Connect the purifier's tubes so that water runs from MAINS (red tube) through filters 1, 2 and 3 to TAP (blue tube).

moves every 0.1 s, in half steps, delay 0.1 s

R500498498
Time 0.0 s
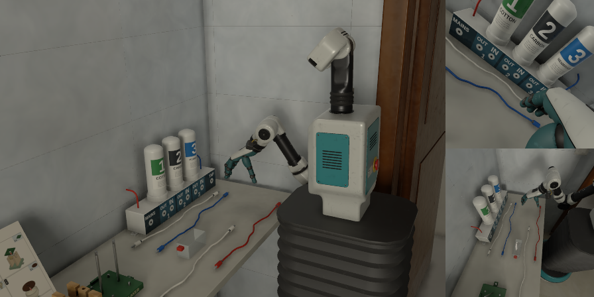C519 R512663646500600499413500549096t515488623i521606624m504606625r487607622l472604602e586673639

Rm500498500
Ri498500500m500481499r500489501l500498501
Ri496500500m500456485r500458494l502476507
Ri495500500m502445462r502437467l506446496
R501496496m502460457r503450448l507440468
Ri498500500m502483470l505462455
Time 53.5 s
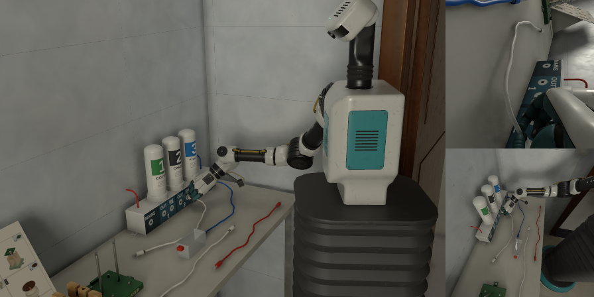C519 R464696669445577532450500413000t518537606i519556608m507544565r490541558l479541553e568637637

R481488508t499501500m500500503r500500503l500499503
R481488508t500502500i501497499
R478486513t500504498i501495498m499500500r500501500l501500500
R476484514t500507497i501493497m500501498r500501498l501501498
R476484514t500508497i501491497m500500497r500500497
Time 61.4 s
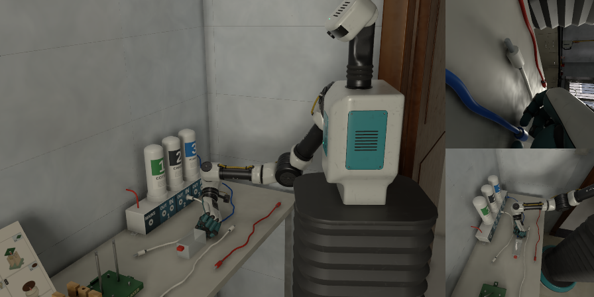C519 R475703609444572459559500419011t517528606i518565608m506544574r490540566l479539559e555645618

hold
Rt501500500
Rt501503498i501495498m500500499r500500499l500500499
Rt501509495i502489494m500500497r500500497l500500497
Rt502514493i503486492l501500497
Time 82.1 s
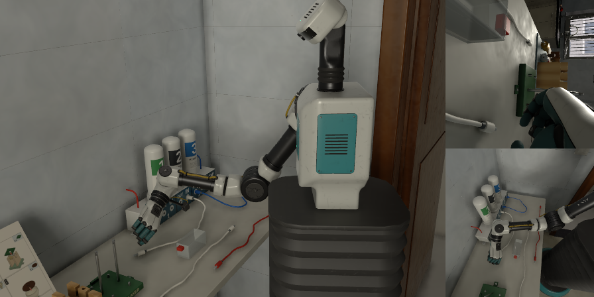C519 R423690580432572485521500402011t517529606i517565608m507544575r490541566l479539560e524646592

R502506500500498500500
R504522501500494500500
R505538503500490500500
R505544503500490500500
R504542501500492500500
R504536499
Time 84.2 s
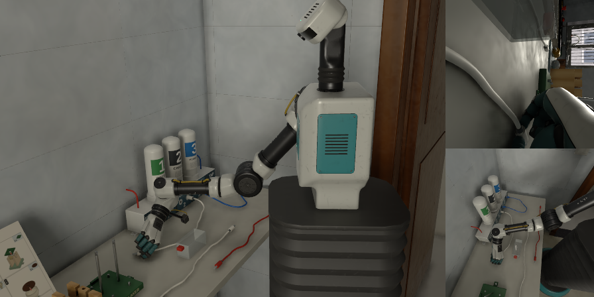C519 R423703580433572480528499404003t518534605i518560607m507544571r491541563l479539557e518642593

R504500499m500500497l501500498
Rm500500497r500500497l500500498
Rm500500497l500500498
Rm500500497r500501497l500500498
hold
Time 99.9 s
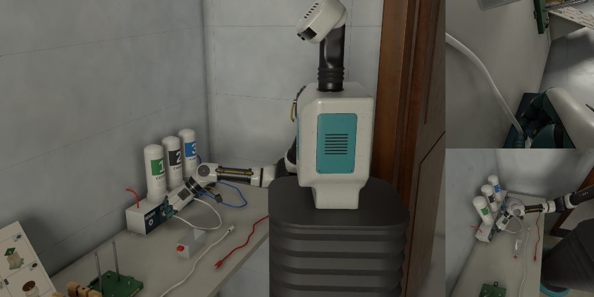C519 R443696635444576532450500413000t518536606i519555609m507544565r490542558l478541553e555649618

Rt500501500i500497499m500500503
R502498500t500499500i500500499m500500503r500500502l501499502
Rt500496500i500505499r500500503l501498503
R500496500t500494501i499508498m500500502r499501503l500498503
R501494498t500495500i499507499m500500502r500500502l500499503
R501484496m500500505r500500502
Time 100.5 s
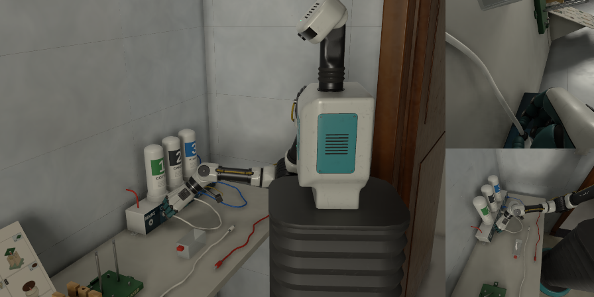C519 R443696635444577532450500413004t518533606i518560608m507544570r490542562l479539557e555649618

R505474495
R508458492r500499501l500500501
R514450491r500499501
R516446490
R516454490r500499501
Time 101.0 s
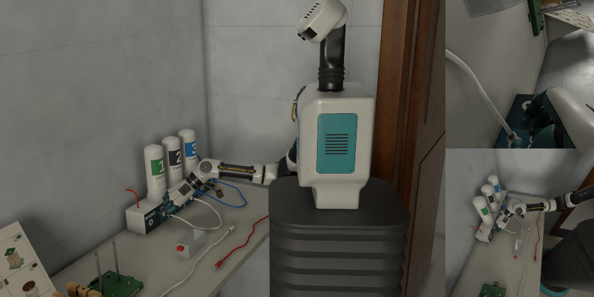C519 R444690634444576532450500413009t518530606i518564608m507544574r490541565l479539559e557648620

R510470491
hold
R501496498
hold
hold
B498502498
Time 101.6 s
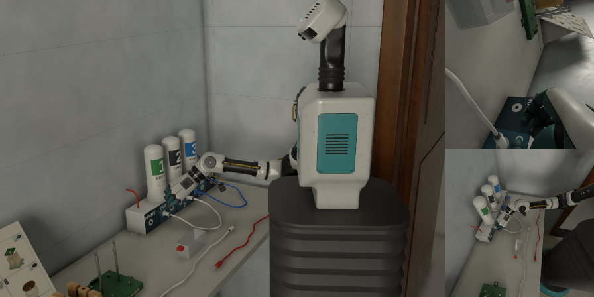C519 R446684633444577532450500413009t518530606i518564608m507544574r490540566l479539560e560647622

B493507493
B484515485
B476524477
B468531471
B464536466
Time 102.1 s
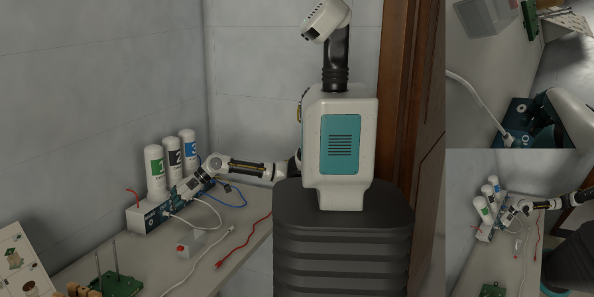C519 R454685632446577534447500415009t518530606i518564608m507544575r490540566l479539560e569647616

B459540462
B458542460
B459542460
B462539463
B465536466
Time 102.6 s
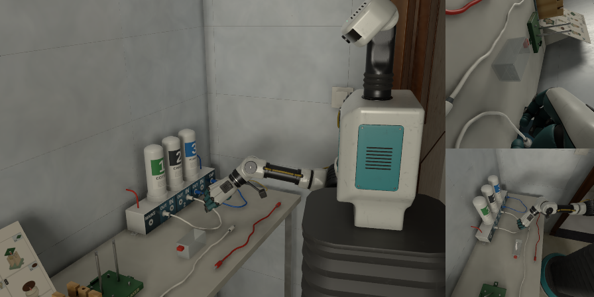C519 R487683623450576541437500423009t518530606i518564608m507544575r490540566l479539560e597647593

B470530471
B477522478
B485514486
hold
hold
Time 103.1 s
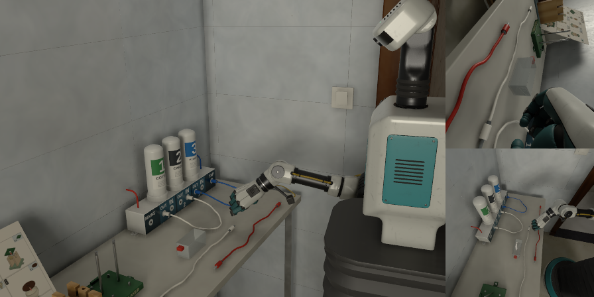C519 R508683614454576546430500429009t518530606i518564608m507544575r490540566l479539560e615647575

hold
R496498499500508500500 B499501500
R499492494502518501500
R494488493502532501500
R491488496502544501500
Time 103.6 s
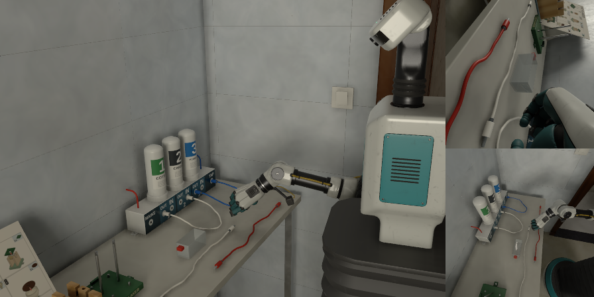C519 R507684615457577547426500433009t518530606i518564608m507544575r490540566l479539560e615648572

R484494502502552501500
R482494504504556501500
R482494504504556501500
R484492502504558499500
R484490502504558499500
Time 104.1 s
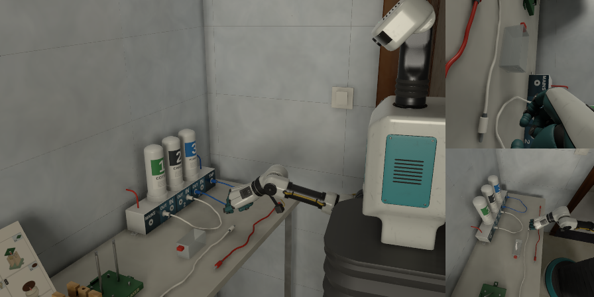C519 R505683616478575562406500466009t518530606i518564608m507544575r490540566l479539560e606655557

R486490501504558499500
R486492501504558501500
R484492502504558499500
R484492502504558499500
R484494502506558499500
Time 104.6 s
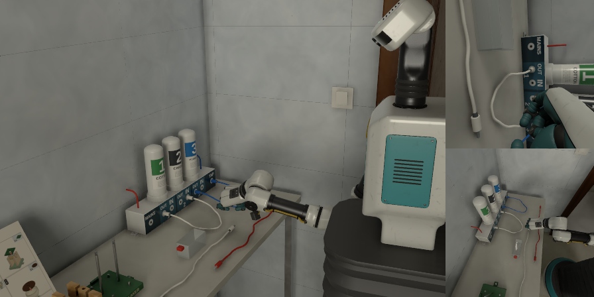C519 R503682617508574567401500512009t518530606i518564608m507544575r490540566l479539560e590656544

R488510501506552499500
R488528501504544499500
R494542501502528500500
R498546499
R501532498
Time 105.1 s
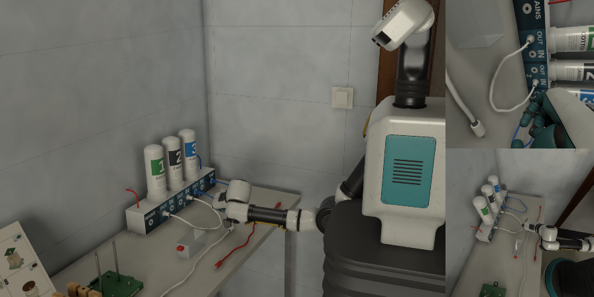C519 R501686618534572560413500549009t518530606i518564608m507544575r490540566l479539560e576651542

hold
hold
hold
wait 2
R502494500
hold
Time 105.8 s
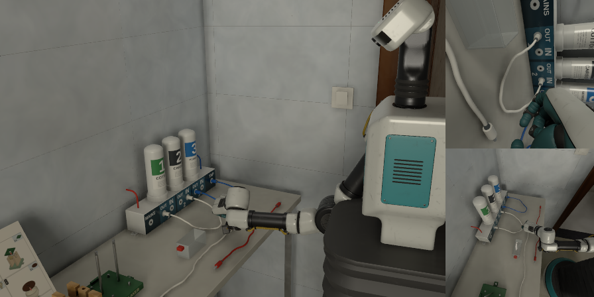C519 R501690618535572560413500550009t518530606i518564608m507544575r490540566l479539560e576651542

hold
hold
R504514499500498500500
R506532501500496500500
R508544500500494500500
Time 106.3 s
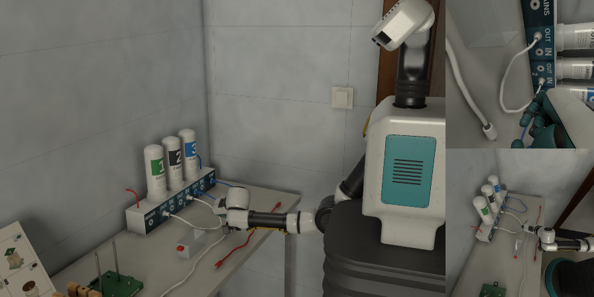C519 R501692618534572560413500549009t518530606i518564608m507544575r490540566l479539560e576651542

R506542501
R504538499500496500500
R504532499
R501522498
R501516498
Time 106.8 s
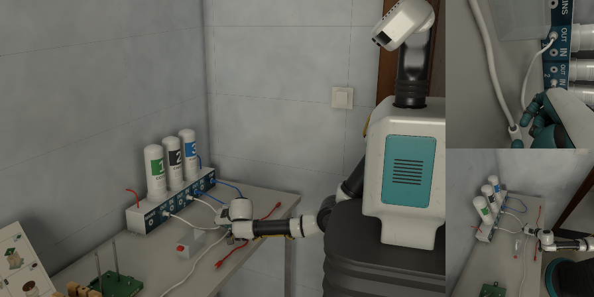C519 R502701618533572561411501546009t518530606i518564608m507544575r490540566l479539560e578651543

R501508498
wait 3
Rt500500501
R500498498t500505500i500495500
R498500499500502500500
R496500499500504500500
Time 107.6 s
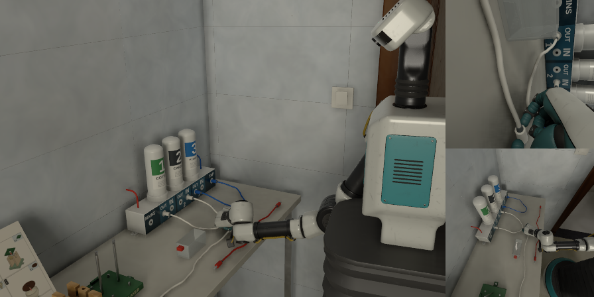C519 R502703618532572561411501546008t517531606i518563607m507544575r490540566l479539560e578651544

Rt500498500i500500501
Rt501503498i501495498m500500498r500500499l500501499
Rt502510495i502490495m500500497r500500497l501500498
Rt502515492i503486492m500500497l501500497
Rm500500497r500500497l501501497
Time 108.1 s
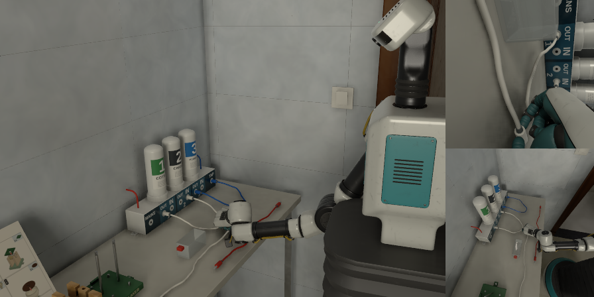C519 R502703619533572561412500548003t518534606i518560607m507544573r490540565l479539559e576651544

Rt502515492i503485492m500500497r500500497l501500497
R501502496m500500497r500500497l500500498
Rm500500497r500500497l500500498
hold
Rm500500497r500501497l500501498
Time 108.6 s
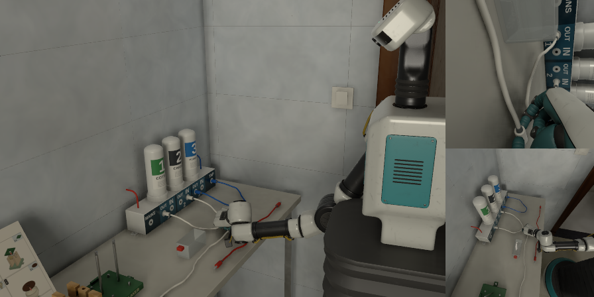C519 R502703619533572561412500548003t518534606i518560608m507544567r490540559l479539554e576651544

hold
Rm500500497l500501498
R501498498502500500500m500501498r499501499
R501486498504500499500
R501470498505500497500
R501444498509500496500t501514492i503487492m500501499r500501499l500501499
R499424496511500493500t500509495i502491495
